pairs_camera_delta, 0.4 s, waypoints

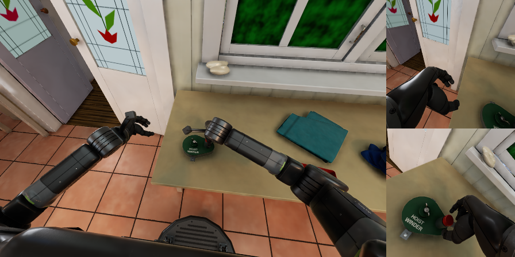R 70 47 711, 0 62 78, 5 -78 62, 30, tips 15 16 124, 15 79 125, 7 43 72, -10 40 63, -21 39 56. L -188 1 656, 55 22 80, 51 68 -53, 43, tips 15 -18 124, 24 -76 125, 6 -75 125, -10 -40 66, -22 -39 60. Base. Head 7 51. Camera 680, 0 -62 -79

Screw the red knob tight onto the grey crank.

R: position x=+0 y=+0 z=+0 rotation rx=+0.0 ry=-23.2 rz=-29.4 grip=-1 thumb thumb_x=+0 thumb_y=+0 thumb_z=+0 index index_x=+0 index_y=+0 index_z=+0 middle middle_x=-1 middle_y=+1 middle_z=+2 ring ring_x=+0 ring_y=+0 ring_z=+4 little little_x=+0 little_y=+0 little_z=+3 | L: position x=+1 y=+0 z=+0 grip=+1 thumb thumb_x=+0 thumb_y=+0 thumb_z=+0 index index_x=+0 index_y=+0 index_z=+0 middle middle_x=+0 middle_y=+0 middle_z=+0 little little_x=+0 little_y=+0 little_z=+0 | base forward=+0 left=+0 turn_left=+0.0 | head pan=-0.1 tilt=+0.0
